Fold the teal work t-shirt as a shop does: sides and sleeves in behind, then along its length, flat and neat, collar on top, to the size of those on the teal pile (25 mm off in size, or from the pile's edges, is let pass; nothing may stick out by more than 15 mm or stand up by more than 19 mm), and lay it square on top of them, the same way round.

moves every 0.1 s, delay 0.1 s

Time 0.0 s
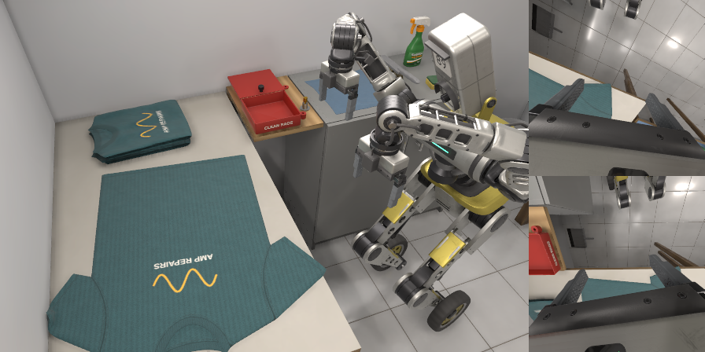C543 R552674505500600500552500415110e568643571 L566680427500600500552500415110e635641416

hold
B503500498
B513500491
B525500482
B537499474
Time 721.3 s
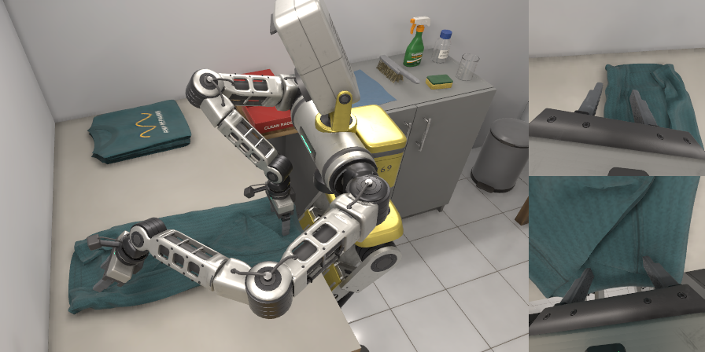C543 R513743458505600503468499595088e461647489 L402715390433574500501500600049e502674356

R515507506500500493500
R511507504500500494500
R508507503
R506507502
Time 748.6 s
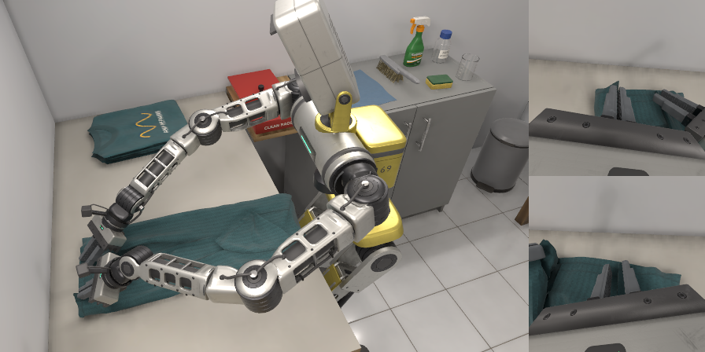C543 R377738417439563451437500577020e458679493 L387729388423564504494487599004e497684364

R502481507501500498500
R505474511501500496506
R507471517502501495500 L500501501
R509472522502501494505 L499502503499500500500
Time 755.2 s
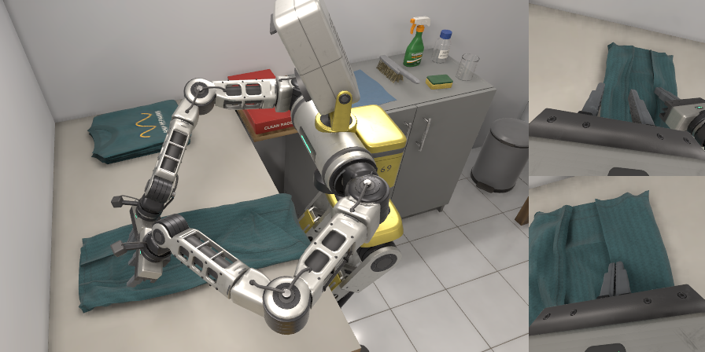C543 R404740432450584481463500593001e455661502 L419717394443582507488483598043e510676349

R501500499
R500500499
hold
hold
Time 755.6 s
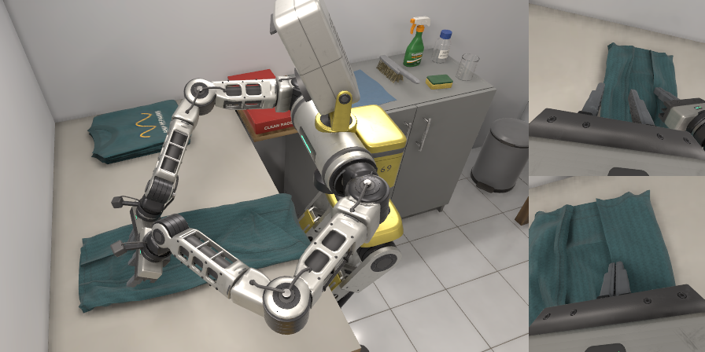C543 R404740432450584481463500593001e455661502 L419717394443582507488483598043e510676349

R500498500500500500514
R500497500500500500530
R500497501
R500499501500500500508
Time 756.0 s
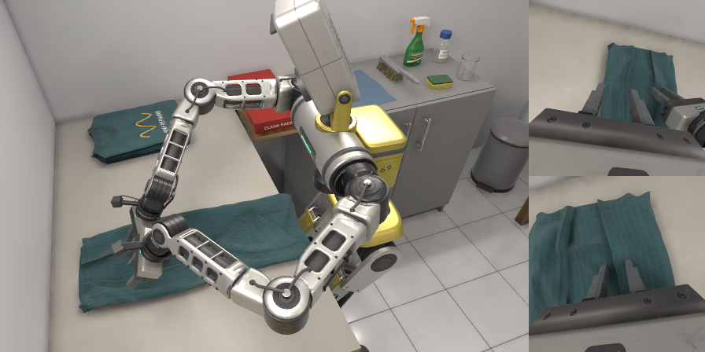C543 R404739432450584481463500593031e455660503 L419717394443582507488483598043e510676349

R499501501
R499503501
R500505501
R500505500
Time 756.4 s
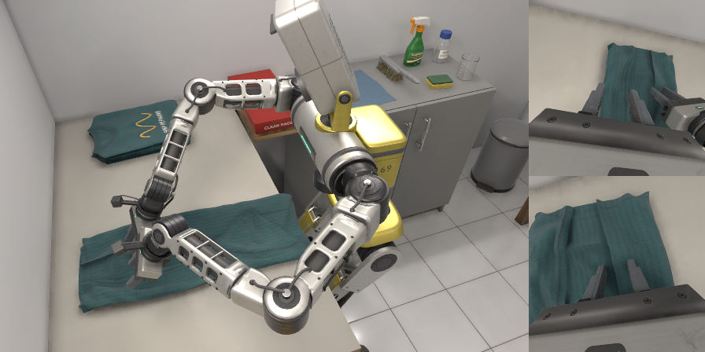C543 R404740433450584481463500593038e455661503 L419717394443582507488483598043e510676349

R500503500
R500502500500500500491
R500501501
R500500501500500500490
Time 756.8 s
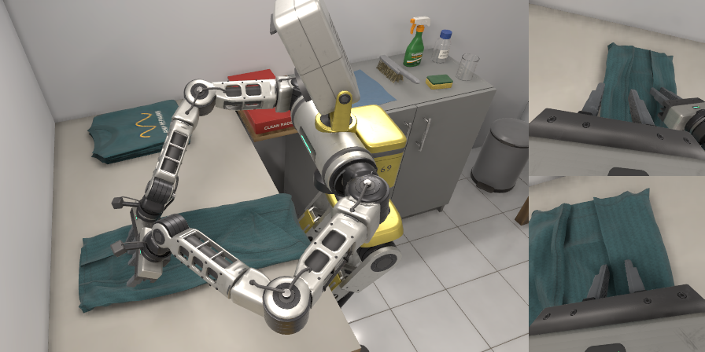C543 R404741433450584481463500593029e455661503 L419717394443582507488483598043e510676349

R499500501
R499500501500500500490
hold
R500500501500500500495
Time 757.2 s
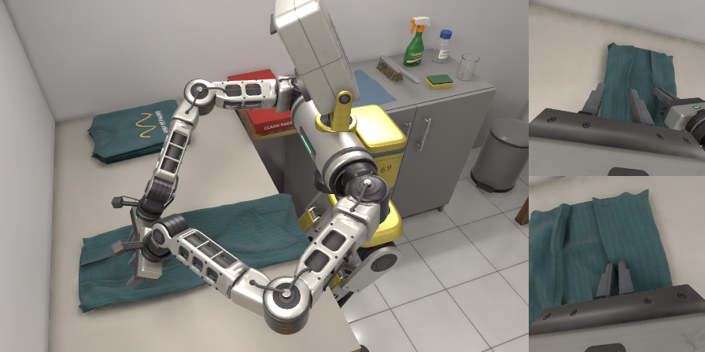C543 R403741433450584481463500593008e455661503 L419717394443582507488483598043e510676349

R499500501
R499501501
hold
hold
hold
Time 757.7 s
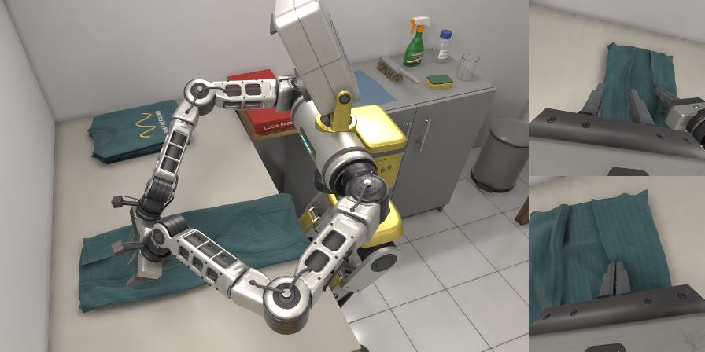C543 R403741433450584481463500593002e455661503 L419717394443582507488483598043e510676349

R500496500
R501492498
R502491496
R502493494
R501496496
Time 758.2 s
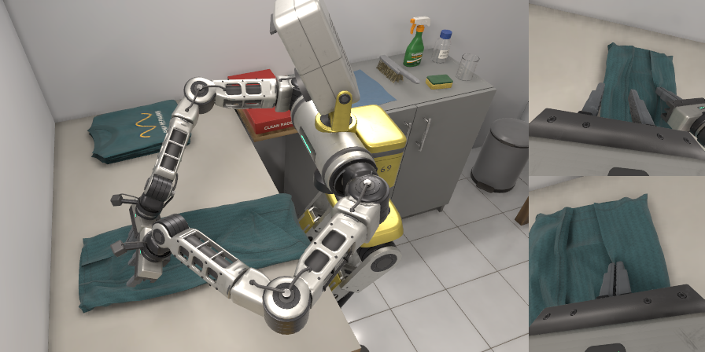C543 R404738432450584481463500593002e455660503 L419717394443582507488483598043e510676349

hold
hold
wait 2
R501500496
R503499492
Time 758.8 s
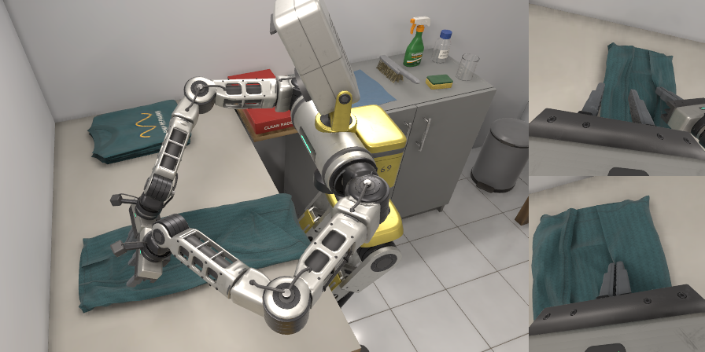C543 R404738431450584481463500593002e455660502 L419717394443582507488483598043e510676349

R504500490
R503501491e502499490
R503503492
R502503494
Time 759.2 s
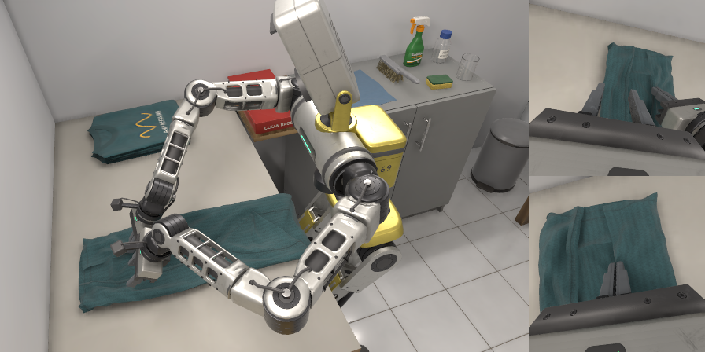C543 R406738427450584481463500593002e456660498 L419717394443582507488483598043e510676349

R501505498
R499505502
R498504504
R498503504500500500509
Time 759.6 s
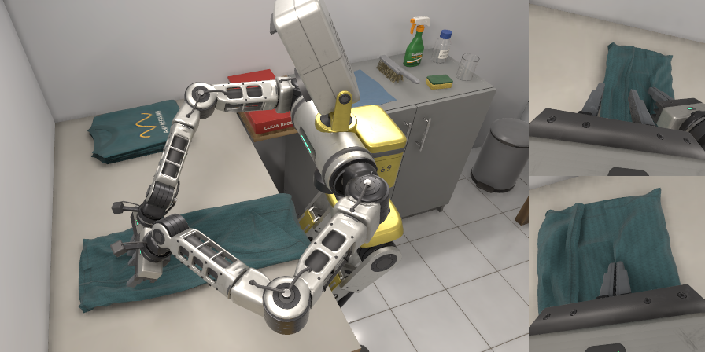C543 R405740427450584481463500593002e456661498 L419717394443582507488483598043e510676349

hold
hold
hold
R500499500500500500509
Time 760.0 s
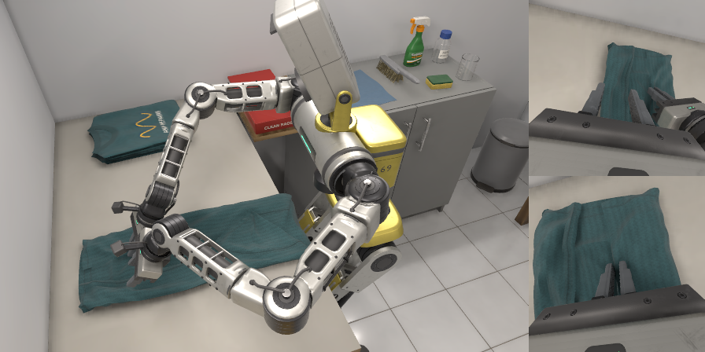C543 R405740428450585481463500593011e456661498 L419717394443582507488483598043e510676349

R500497500
R500494500
R500490501
R500487503499500499506
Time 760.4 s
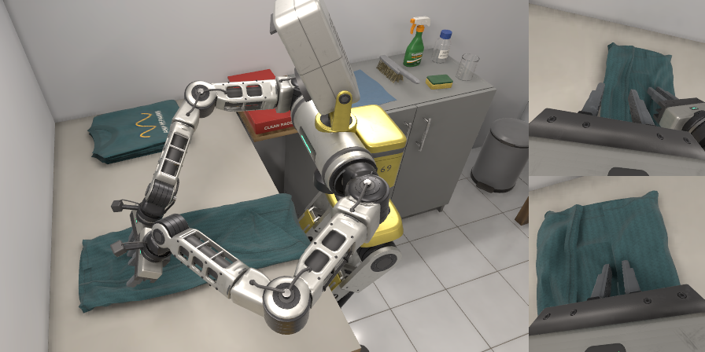C543 R405738428450584481463500593020e456660499 L419717394443582507488483598043e510676349

R500479508498499499500 L498502503499499500500
R500472514498498499509 L495504507498498499497
R501471521497497497500 L491508513496496498500
R502473525496496496511 L488512517494495497500
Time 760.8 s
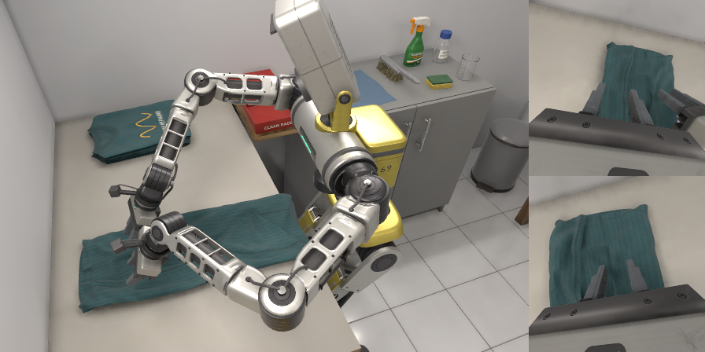C543 R406727434453585476461504592035e455653509 L417719397444583502485487598040e506676352

R503475529495496496500 L486517520493495497500
R504477530495496496514 L486522519493495497500
R506480530496496496500e508490540 L488527516494496498500
R509483527496497496506e509492535 L491530512496497499500
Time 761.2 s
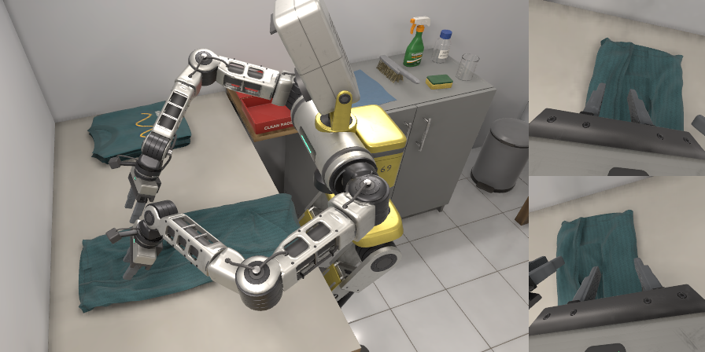C543 R407716447459585467456513589060e458648528 L411728405448585490477498597040e496679364

R509488520497498497500 L495530506498498499497
R507493512499499498500 L498528503499499500497
R504497505 L499521501
L500513500500500500500e499502502
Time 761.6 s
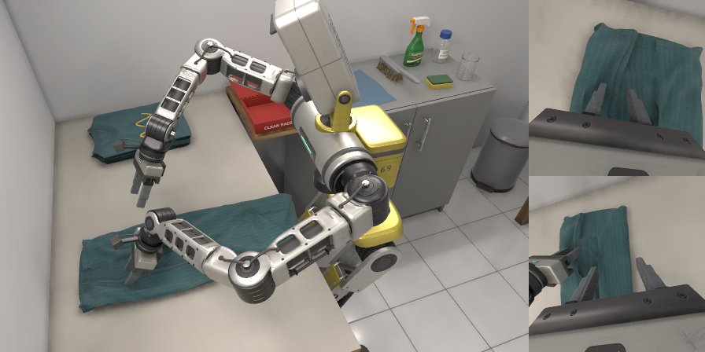C543 R411713453463586464454517587066e460646536 L410740407448585487475500597037e494684369

L500505500
hold
hold
L500500500500500500490
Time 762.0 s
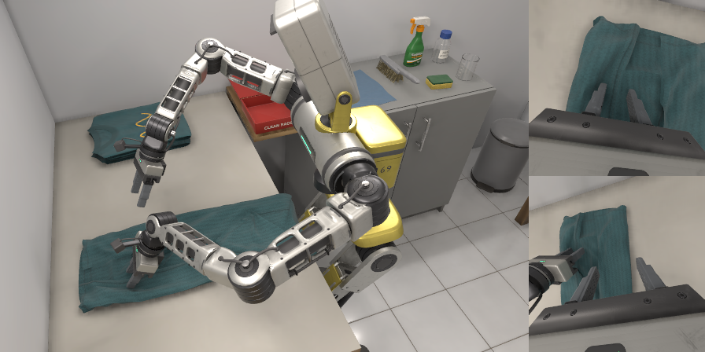C543 R411713453463586464455517588066e460646536 L410741407448585487475500597037e494684369

hold
L500500499
hold
hold
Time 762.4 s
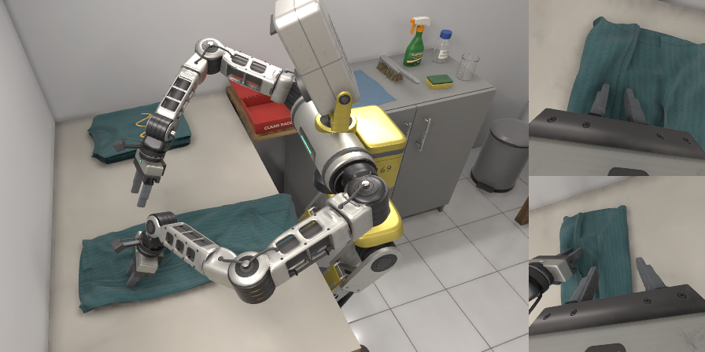C543 R411713453463586464455517588066e460646536 L410741406448585487475500597027e494684369

L500500500500500500490
L500500500500500500492
L501500499
hold
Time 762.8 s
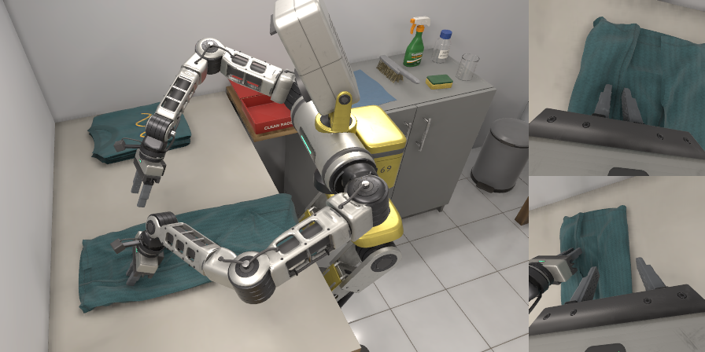C543 R411713453463586464455517588066e460647536 L410741406448585487475500597019e494684369

hold
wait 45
L500500500500500500490
hold
L500500499
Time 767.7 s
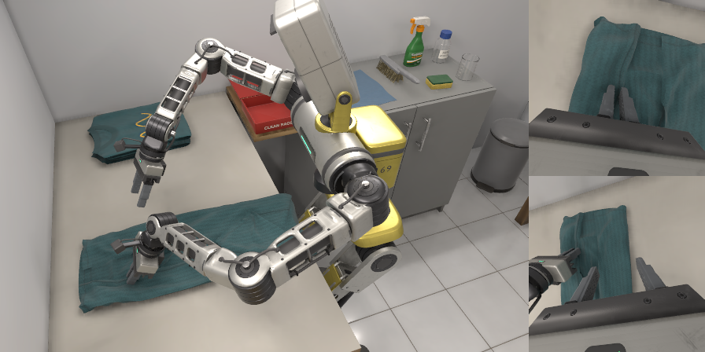C543 R411713453463586464455517588066e460647536 L410741406448585487475500597009e494684369

hold
hold
L500500500500500500495
hold
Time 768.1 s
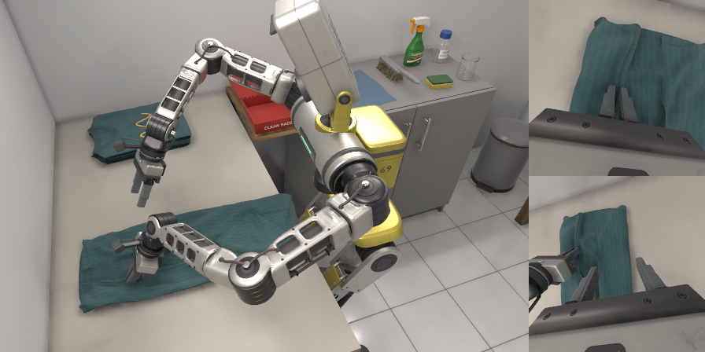C543 R411713453463586464455517588066e460647536 L410741406448585487475500597002e494684368

L500501499
hold
hold
L500500500
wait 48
L500496501
L499492503
L498492505
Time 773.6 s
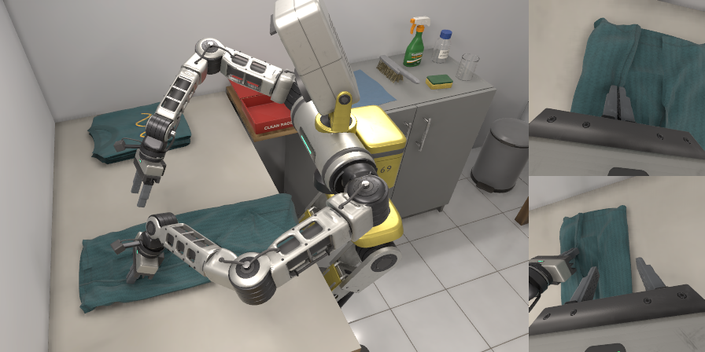C543 R411713453463586464455516588066e460647536 L410740406448585487475500597002e494683369

L498495506
L498497505
L499499502
hold
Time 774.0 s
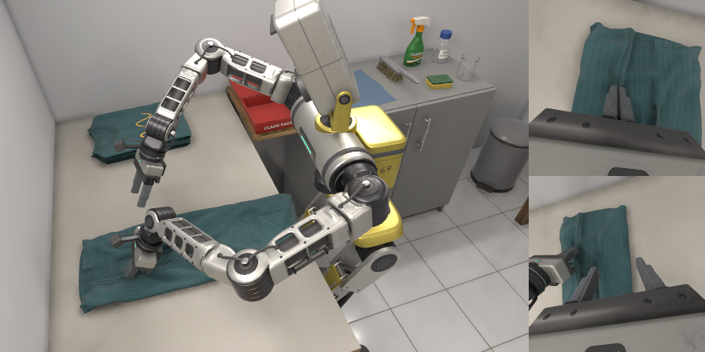C543 R411713453463586464455517588066e460647536 L409738408448585487475500597002e493682370

hold
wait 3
R501500501 L499500503
R502499501 L498500505
R504498501500500499500 L498502507
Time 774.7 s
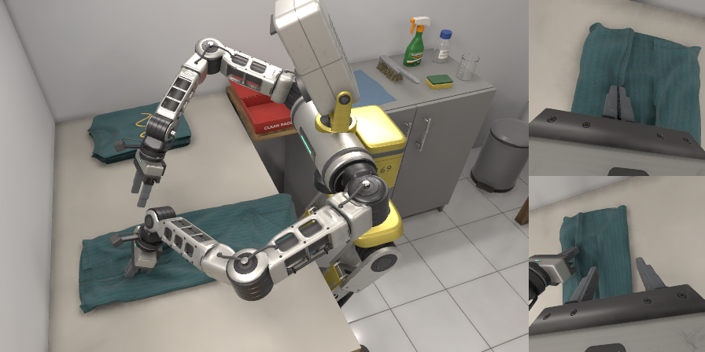C543 R411713453463586464455517588066e460646536 L409738409448585487475500597002e492682371

R506498502 L498504506
R509497502501500499500 L499505502
R512497503501500498503 L500505498
R514496503501500498500 L501504497
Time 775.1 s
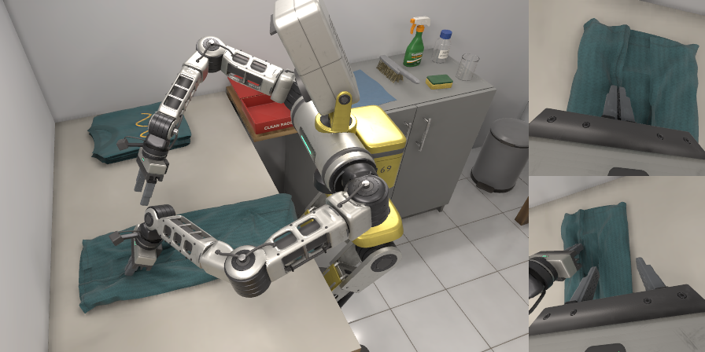C543 R414711454464587465455517588066e461645538 L408740411448585487475500597002e492683372

R516495504502500498500 L501503497500500500509
R518494504502500497500 L501501498
R520494505503500497504 L501500499500500500509
R522494505503500497500e505490504 L500497500
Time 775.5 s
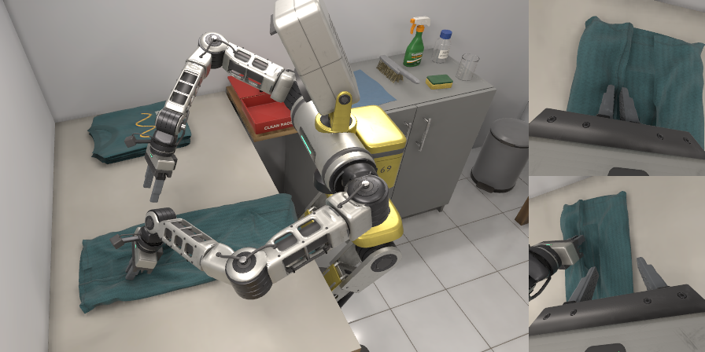C543 R422709456467589467456516588073e463643540 L409741409449585487475500597020e492684371

R524494505502500496500e505491504 L500494500
R524495505503500496500e505492505 L500492500
R525495506503500496504e505493504 L501490500
R524495505503500496500e505493504 L504484500
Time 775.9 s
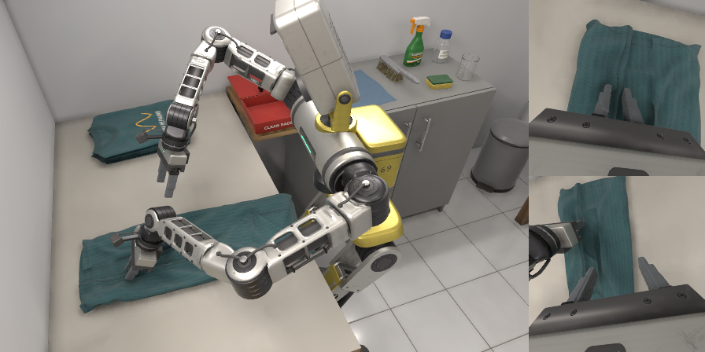C543 R432707458472592471456515589077e465639542 L409738409448585487475500597020e492682371

R524496505503500496500e504494503 L509478500501500499508
R524496505503500496500e504494503 L516472499502501498500
R524496505502500496504e504494503 L524468498502501497509
R524497505503500496500 L531468499503501496500
